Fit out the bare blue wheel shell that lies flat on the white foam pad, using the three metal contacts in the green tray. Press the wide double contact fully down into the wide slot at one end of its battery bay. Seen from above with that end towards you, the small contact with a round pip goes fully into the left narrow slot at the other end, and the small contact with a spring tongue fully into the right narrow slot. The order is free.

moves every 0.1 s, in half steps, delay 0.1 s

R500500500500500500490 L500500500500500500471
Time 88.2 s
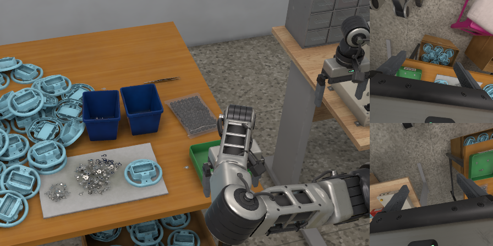C542 R608753565500600500404500471110e680707562 L534765495500600500404500471110e526702424

R491502502490510506500
R480502504471524515491 L500500500500500500460
R473504508457532521500 L500500500500500500471
R470504508454536524490 L500500500500500500460
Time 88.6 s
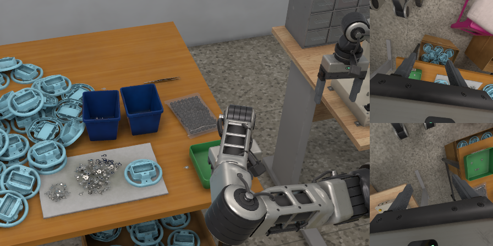C542 R605753565492599486402490483091e680710563 L534765495500600500404500471055e526702424

R470504508456536525500 L500500500500500500471
R470502508456536525490
R470502508456536525500
R470504508456536525491
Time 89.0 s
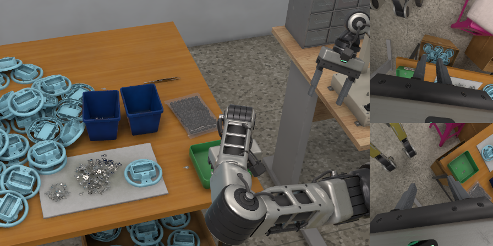C542 R599754567468586460405472516071e683720565 L534765495500600500404500471023e526702423

R468504506456536522500
R470502508456536522490
R470502508456534525500
R470504508456536525490
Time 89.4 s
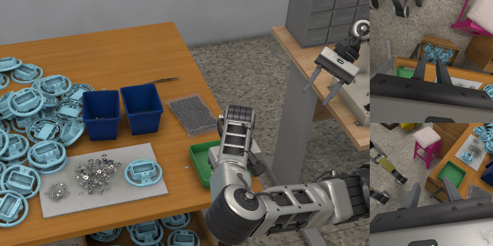C542 R591754569439558447422468554052e689735566 L534765495500600500404500471023e526702424

R468504506456536525500
R470502505456536525491
R471502507454536524500
R470504508454536524490
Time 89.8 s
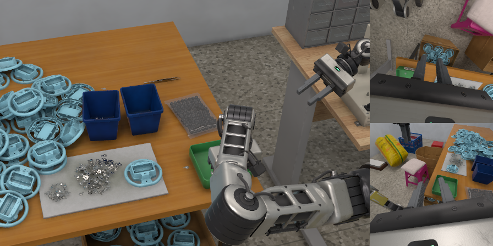C542 R586755570419532451443477579033e693746565 L534765495500600500404500471023e526702424

R470504508457536524500e520560480
R470504508457536524500
R478504506468526518500
R491502502484512509500
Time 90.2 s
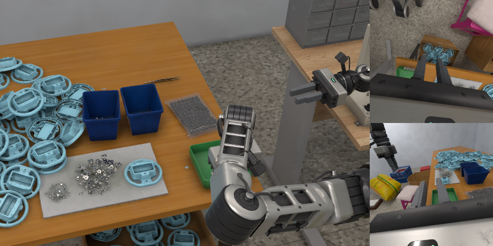C542 R579756572405503468468498595023e697759561 L534765495500600500404500471023e526702424

R498498501
hold
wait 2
L498502504502498499500
L495504512505496496500e490518504
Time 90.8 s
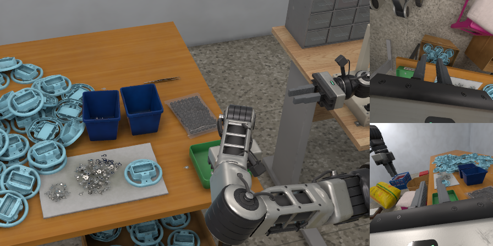C542 R579756572404500471471501596023e697762559 L534765495500600500404500471023e526702424

L491508521506496492500e481534506
L488512529506494489500e476542513
L486518536508492488500e473552515
L488522545509492486500e470562521
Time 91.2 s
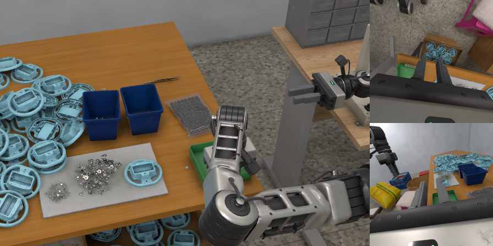C542 R579756572404500471471500596023e697762559 L532766499505600504406506467023e523708425

L489524552510492484500e469564532
L492528560507494483500e468566546
L495532571505496485500e469564559
L503536577504498486500
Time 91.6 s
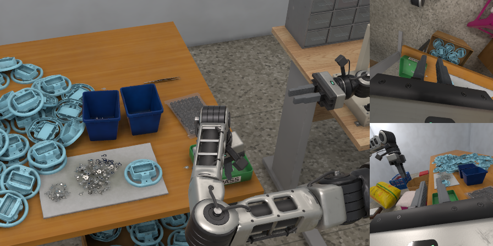C542 R579756572404500471471500596023e697762559 L530773512518598511410521463023e515726436

L508534583501498489500
L514532586499500493500e482550592
L519528589497504497500e490530601
L525522590496506501500e497516603
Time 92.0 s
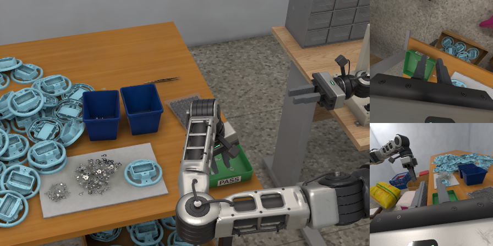C542 R579756572404500471471500596023e697762559 L532780530526596511412528463023e511736455

L528518587494508505500e504508602
L527512583494508511500e511496601
L524504577495506515500e517486596
L521496569497506518500e521482585
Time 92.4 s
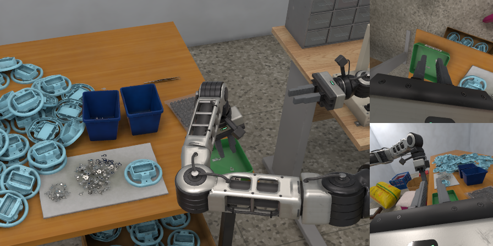C542 R579756572404500471471500596023e697762559 L537783546523597505409523466023e512737473

L517492562497506518500e524480577
L515490553497504518500e525474568
L510488545497504518500e522476555
L507488536500502516500e520480538
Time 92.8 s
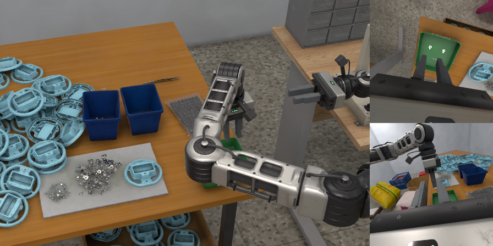C542 R579756572404500471471500596023e697762559 L541782560510600502405510469023e517732490

L504490526501502513500e515482527
L503492516e510488518
L501496507500500503500e505496509
Le501498502
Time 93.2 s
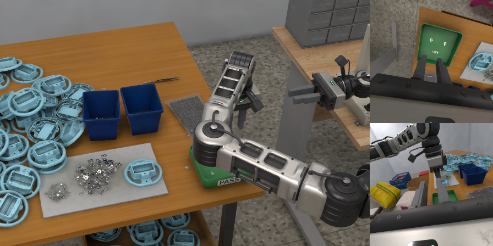C542 R579756572404500471471500596023e697762559 L542780566500600501404501471023e521728497

hold
hold
hold
R500504500 L500504500
R500516500e500514500 L500514500e500514500
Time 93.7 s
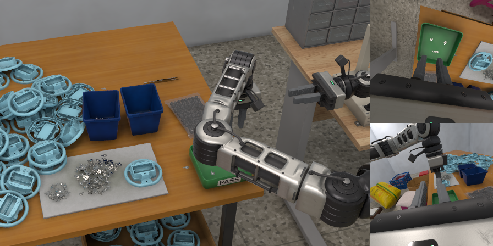C542 R579756572404500471471500596023e697762559 L542780566500600501404500471023e521728497

R500530500e500530500 L500530500e500530500
R500542500e500542500 L500544500e500542500
R500550500e499548498 L500552500e500548500
R500554500e499550498 L500554500e500548500
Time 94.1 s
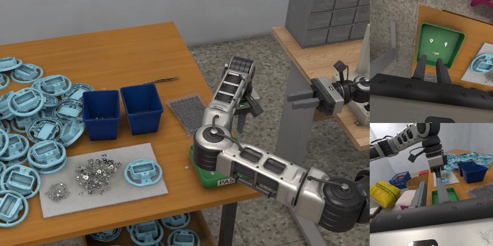C542 R579762572404500471471500596023e697768559 L542786566500600501404500471023e521734497

R500550500e499548498 L500550500e500546500
R500544500e500544500 L500542500e500544500
R500542500e500542500 L500542500e500544500
R500540500e500540500 L500540500e500542500
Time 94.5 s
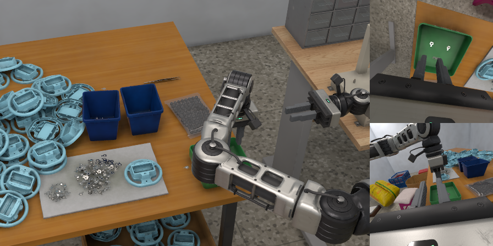C542 R579773572404500471471500596023e697778559 L542796566500600501404500471023e521744497

R500540500e500540500 L500540500e500540500
R500540500e500540500 L500540500e500540500
R500538500e498538501 L500538500e500540500
R500534500e500536503 L500534500e500536500
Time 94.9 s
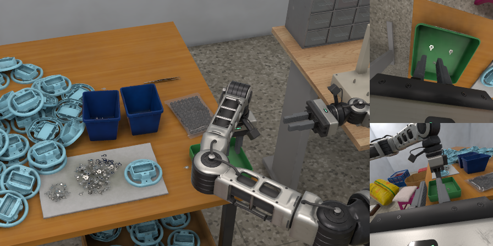C542 R579782572404500471471500596023e697787559 L542805566500600501404500471023e521753497

R500522500e501528504 L500522500e500530500
R500510500
hold
hold
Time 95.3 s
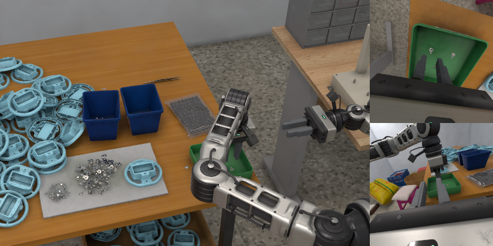C542 R579787572404500471471500596023e697793559 L542810566500600501404500471023e521759497

L500504500
hold
L501508502
L503528503
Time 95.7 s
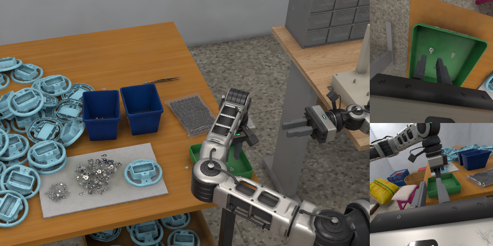C542 R579787572404500471471500596023e697793559 L542810566500600501404500471023e521759497

L503546503
L501540502
L501522502
L500510500
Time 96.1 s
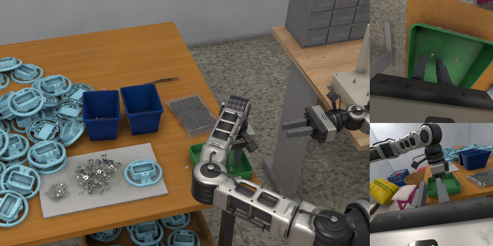C542 R579787572404500471471500596023e697793559 L542817567500600501404500471023e521762497

L500506500
L500504500
L500502500501500502492
hold
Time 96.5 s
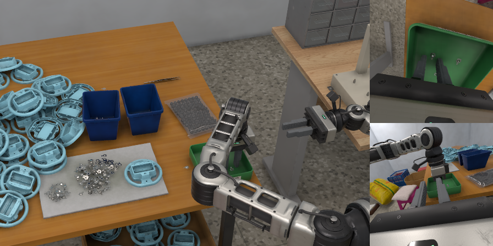C542 R579787572404500471471500596023e697793559 L542819567500600501404500471023e521763497

hold
hold
L500502500499500498496
hold
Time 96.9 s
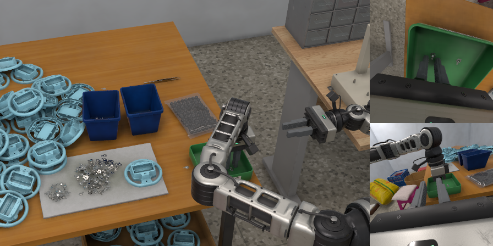C542 R579787572404500471471500596023e697793559 L542819567499600502404500471015e521763497

hold
L500502500501500502496
hold
L500502500500500500500
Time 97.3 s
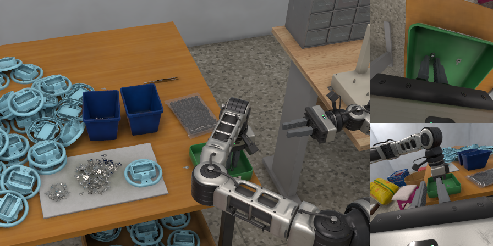C542 R579787572404500471471500596023e697793559 L542819567500600501404500471011e521763497

hold
hold
L500494500
R497500500 L500480500
R482500495 L498448501
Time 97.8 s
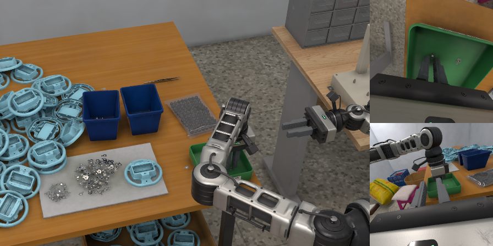C542 R579787572404500471471500596023e697793559 L542819567500600501404500471011e521763497

R463500487 L498420501500496500500
R453500485 L497418497500486500500
R454500487 L498434494500472500500e502466499
R454500487 L493454492499458498500
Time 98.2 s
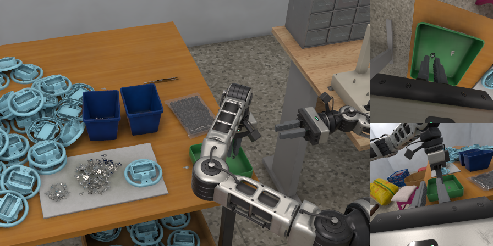C542 R572787570404500471471500596023e691793559 L542805567500600501406500466011e522758497

R454500487 L491468489499446498500
R454500487 L489478488500438500500
R454500487 L489480488500436500500
R453500485 L489480488500436500500
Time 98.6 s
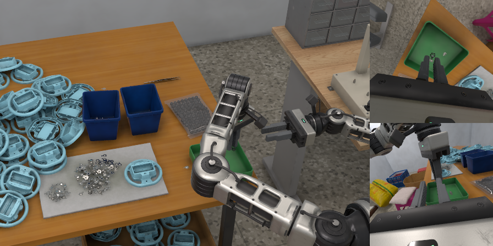C542 R562787567404500471471500596023e683793559 L540797565500600501425500434011e521754496

R453500485 L489482488499436498500
R456500486 L489482488499436498500
R457500487 L488482489500434500500e496484490
R457500487 L489480488500434500500
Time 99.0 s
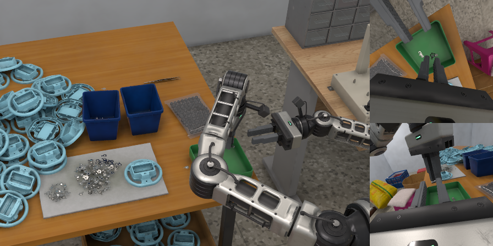C542 R552787564404500471471500596023e673792558 L538792562500600500465500406011e520753494

R458500489 L489480488500436500500
R464502489 L488482486499436498500
R471500491 L489482488499440498500
R475500493 L495488494500462500500
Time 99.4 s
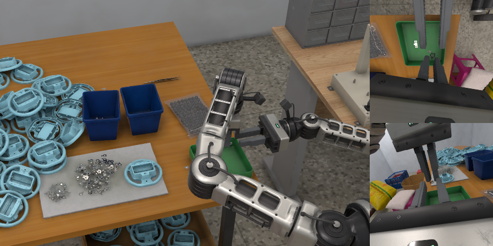C542 R543787561404500471471500596023e663791554 L535788559500600500518500402011e519750491

R479500494 L499496498
R489500496 L500500500500498500500
hold
R500500500
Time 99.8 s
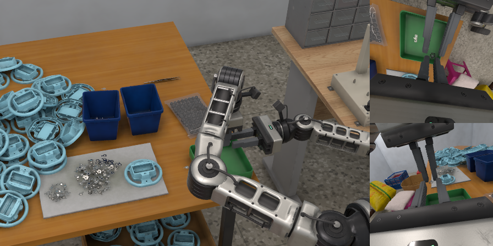C542 R539787560404500471471500596023e660790553 L535787559500600500529500404011e519750491

hold
R499500498
R496500498
R492498497
hold
R497500500
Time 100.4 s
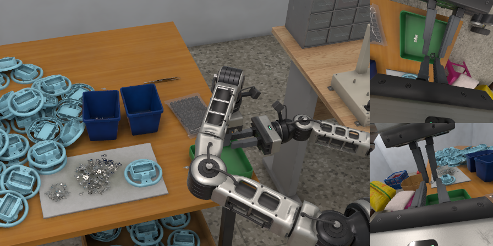C542 R538787559404500471471500596023e659790553 L535787559500600500529500404011e519750491

R500502500500500500477
R500500500
hold
hold
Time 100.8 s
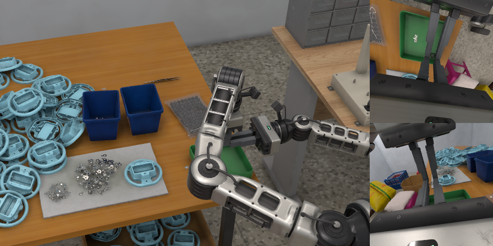C542 R538787559404500471471500596011e659790553 L535787558500600500529500404011e519750491

hold
hold
L500500500500500500512
hold
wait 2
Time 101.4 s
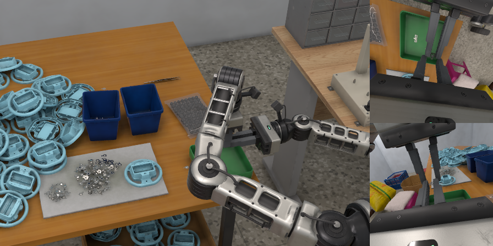C542 R538787559404500471471500596011e659790553 L535787559500600500529500404023e519750491

L496500498
L489498496
L485498495502500496500
L485498495504500489500
R500500500524500506500 L489502496507500475497
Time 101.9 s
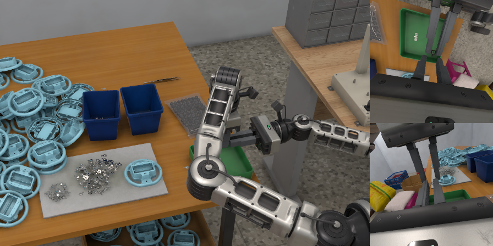C542 R538787559404500471471500596011e659790553 L533786558503600501529500404023e518750488

R500500500564500519500 L496504498513500457500
R499500498590500527500 L498504501516500446496
R499502498599500531500 L500504500517500443500
R500500500600500530500 L501504502517500443500
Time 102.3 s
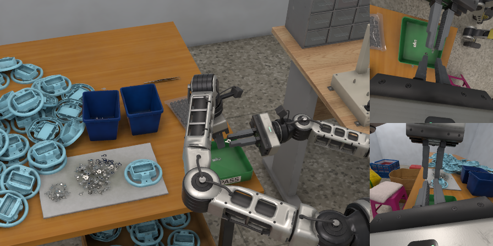C542 R538787559404500471475451583011e658793551 L532787558534593510529500404018e515757482

R500500500600500530500 L500504500518498442500e489530472
R500500500601498531500 L501504502518498442496
R500502500601498531500 L500502500518500445500
R500500500576500524500 L504504502515500453500
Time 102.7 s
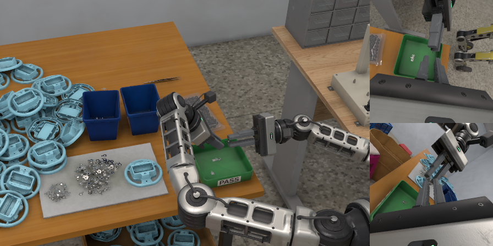C542 R538787559404500471489407535011e657795549 L532788558566572520530500404014e513762478

R500500500537500513500 L507502502511500467500
L514500504505500482500
L518500505502500493500
L515502505
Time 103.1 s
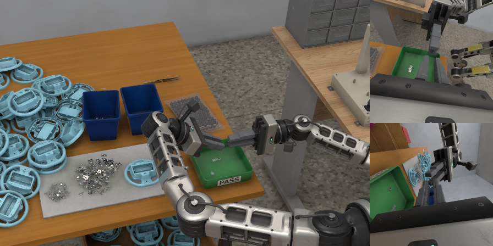C542 R538787559404500470500400500011e656796547 L534788558583550526530500404014e513767477

L507500502
hold
hold
hold
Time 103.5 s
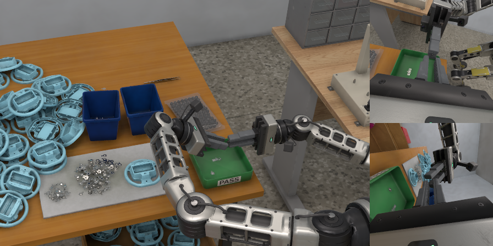C542 R538787559405500470500400500011e656796547 L535788559583550526530500404014e513767477

L500502500
hold
L500502500
L498502501500500500486
hold
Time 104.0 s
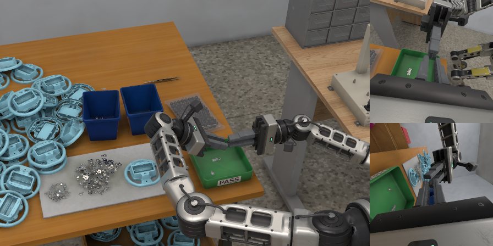C542 R538787559405500470500400500011e656796547 L535789559583550526530500404009e513767477

L500500500
hold
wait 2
R500500500500500500512
hold
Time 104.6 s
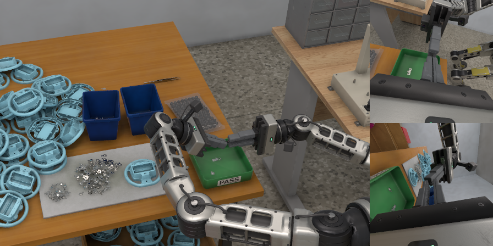C542 R538787559404500470500400500016e656796547 L535789559583550526529500404001e513767477

hold
hold
R507500502 L492500497
R522500507e527502516 L478500493
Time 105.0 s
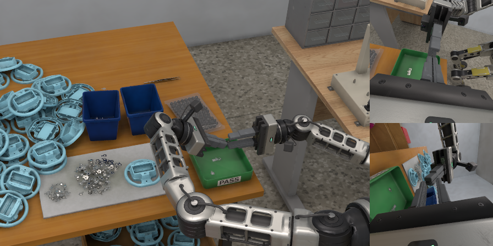C542 R538787559405500470500400500023e656796547 L535789559583550526530500404001e513767477

R536500511495500497500e540506521 L467500492503504503500e501492507
R540500513483500493500e541508517 L464502495506510510500
R543500513467500489500e543506516 L460504497513518524500
R547500515450500485500e548502519 L457508500519528537500
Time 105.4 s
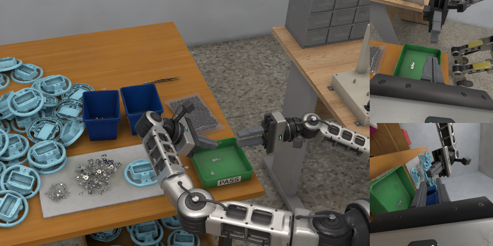C542 R545787562404501471497400509023e663798551 L528789557581554523525505403001e513766478

R550500515440500483500 L456508501522534544500
R550500515439500482500 L454508503524536546500
R550500515439500482500 L453508504524538546500
R549500516437500483500 L454508503522538547500
